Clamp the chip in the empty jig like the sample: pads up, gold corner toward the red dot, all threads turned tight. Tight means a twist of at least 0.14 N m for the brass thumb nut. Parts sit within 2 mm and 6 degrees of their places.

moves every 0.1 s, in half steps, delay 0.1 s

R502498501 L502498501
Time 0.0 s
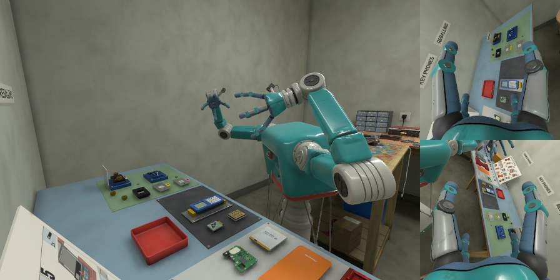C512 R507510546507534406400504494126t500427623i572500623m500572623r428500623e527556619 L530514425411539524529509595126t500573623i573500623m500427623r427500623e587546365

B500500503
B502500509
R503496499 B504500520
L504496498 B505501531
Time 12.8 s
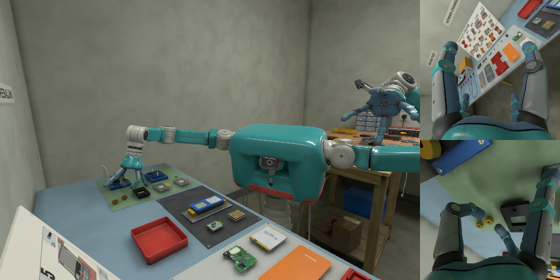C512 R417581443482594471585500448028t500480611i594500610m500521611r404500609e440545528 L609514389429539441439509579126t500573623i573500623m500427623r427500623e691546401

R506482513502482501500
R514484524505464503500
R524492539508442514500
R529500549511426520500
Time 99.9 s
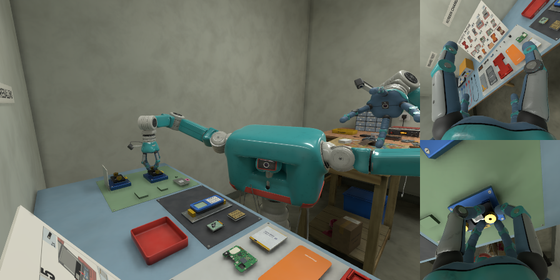C512 R427577493500600501539499592028t500479624i520500623m500520623r480500623e448530561 L603514381429539441439509579126t500573623i573500623m500427623r427500623e685546393

hold
hold
R500498500501504498500t500505500i497500501m500496500r504500500
R500496500500508500500t500506500i496500501m500495500r505500500
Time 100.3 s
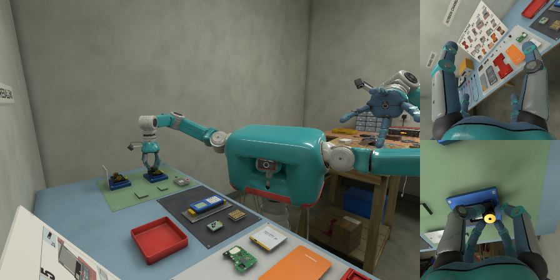C512 R427577492500600500535500594028t500479624i520500623m500520623r480500623e447530561 L603514381429539441439509579126t500573623i573500623m500427623r427500623e685546393

R500496500500514500500t500506500i495500500m500495500r505500500
R501498503500526500500t500506500i494500500m500495500r505500500
R500498500500564500500t500506500i494500500m500499500r501500500
R500498500500600500500t500501499i494500499
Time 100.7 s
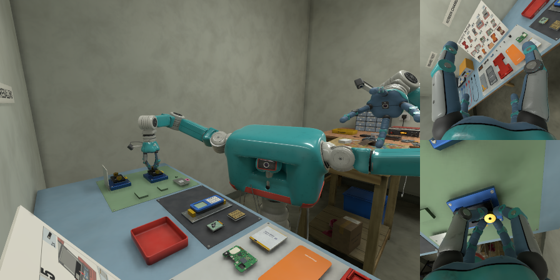C512 R427577492500600500545500589018t500485624i516500623m500517624r483500624e448530561 L603514381429539441439509579126t500573623i573500623m500427623r427500623e685546393

R500498500500616500500t500503498i497500498m500496498r504500498
R502498501502620501500t500507496i490500495m500487494r511500495
R502498501502620501500t500511495i485500492m500481491r516500492
R502496501500618500500i485500492m500483491
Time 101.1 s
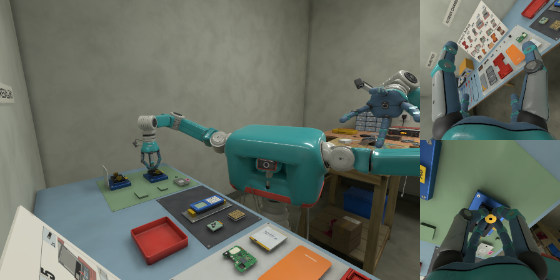C512 R427577493500600500596500528015t500488623i514500623m500516624r485500623e448530561 L603514381429539441439509579126t500573623i573500623m500427623r427500623e685546393

R500496500500620500500t500510495i484500491m500482491
R501496498502620501500t500511494i482500490m500481490r516500492
R501496498502620501500t500513493i481500488m500479488r518500490
R501496498499620502500i480500488m500478488
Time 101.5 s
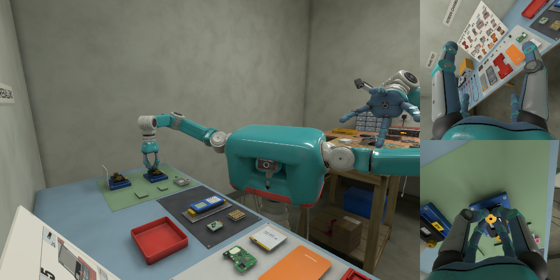C512 R428577493501600501575500434013t500488623i513500623m500515623r487500623e448530561 L603514381429539441439509579126t500573623i573500623m500427623r427500623e685546393

R499496497499620502500
R499496497500620500500m500479488
R498496496500620500500
R498496496501622503500
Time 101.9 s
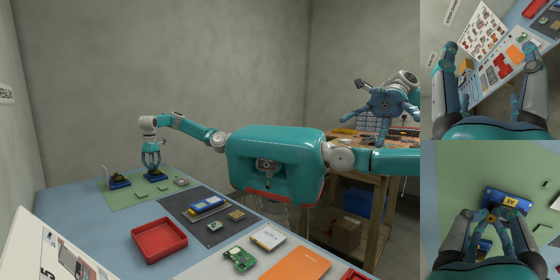C512 R428577493501600500507500400013t500488623i513500623m500514623r487500623e448529562 L603514381429539441439509579126t500573623i573500623m500427623r427500623e685546393

R497496498501620503500
R497496498499620502500
R497496498499620502500
R497496498501622503500
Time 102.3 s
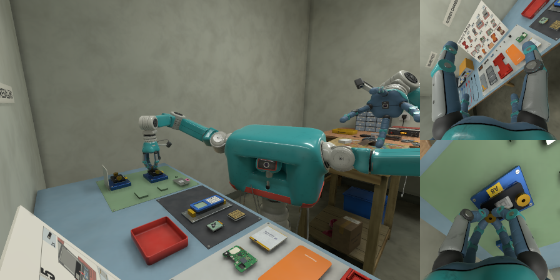C512 R428577493500600500419500441013t500488623i513500623m500514623r487500623e448529562 L604514381429539441439509579126t500573623i573500623m500427623r427500623e685546393

R494496499502620501500
R496496500500620500500
R496496500499622502500t500514492m501480489
R495496501501620503500m501480489
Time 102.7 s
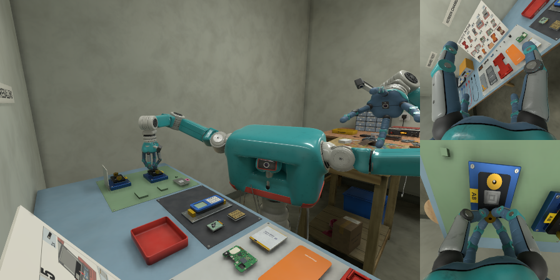C512 R428577492501600500401501516013t500488623i513500623m500514623r486500623e448530561 L603514381429539441439508579126t500573623i573500623m500427623r427500623e685546393

R495496501502620501500m501480488
R496496502502620501500m501480488
R496496502501620503500m501480488r519500489
R496496502501612503500m501480488
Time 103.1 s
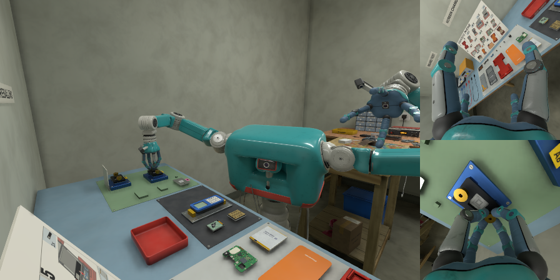C512 R428577492500600500461500592013t500488623i513500623m500514623r486500623e448530561 L603514381429539441439509579126t500573623i573500623m500427623r427500623e685546393

R498496503502570501500m501480488
R498496503502526501500m502479488
Rm502479488
R499496502500500500500m502479488
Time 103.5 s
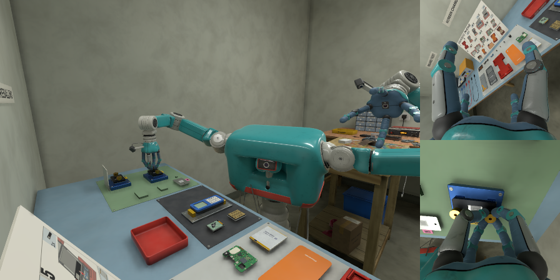C512 R428577492500600500503500600013t500488623i513500623m500515623r486500623e448530561 L603514381429539441439508579126t500573623i573500623m500427623r427500623e685546393

Rt500510494i485500491m501484491r515500492
R498496503500496500500t500503499i495500498m500494498r505500498
R498496503500492500500t500499500i501500500m500501500r499500500
R499496502500486500500t500498500i502500500m500502500r498500500
R499498502500474500500t500497500i503500500m500503500r497500500
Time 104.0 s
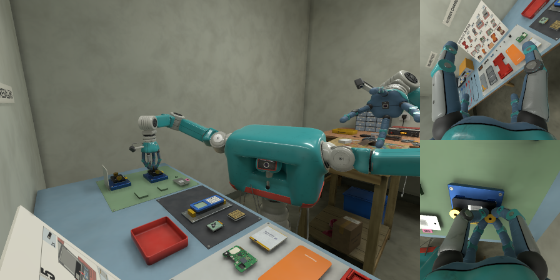C512 R428577492500600500500500600015t500487624i513500623m500516624r485500624e448530561 L603514381429539441439508579126t500573623i573500623m500427623r427500623e685546393

R499498502499438502500t500496499i504500499m500504499r497500499
R501498503499400502500t500493500i506500500m500505500r494500500
R502498501500384500500m500503499r494500499
R500498500500380500500t500497500r497500500
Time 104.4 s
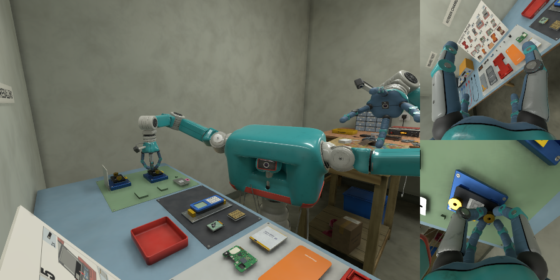C512 R427577492499600500447500585026t500481623i518500623m500520623r480500623e448530561 L603514381429539441439509579126t500573623i573500623m500427623r427500623e685546393

R500498500500380500500r501500500
R502496501498380499500
R502496501499380497500
R499498502500380500500
